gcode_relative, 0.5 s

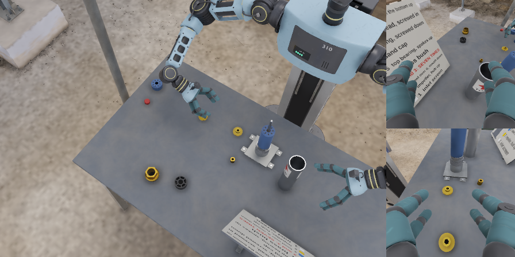R 387 -263 135, -12 86 -50, 99 14 0, 66, tips 19 -41 131, 19 41 131, -19 41 131, -19 -41 131. L 502 262 302, 50 -71 -50, -82 -57 0, 112, tips 19 66 131, 19 -66 131, -19 -66 131, -19 66 131. Base. Camera 1036 175 1477, -35 -29 -89, -59 81 -3

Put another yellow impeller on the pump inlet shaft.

T1 G91 G1 X-3.7 Y-23.5 Z-51.3 A0.0 B-0.1 C-2.1 S65.9
T2 G91 G1 X0.0 Y-0.3 Z0.1
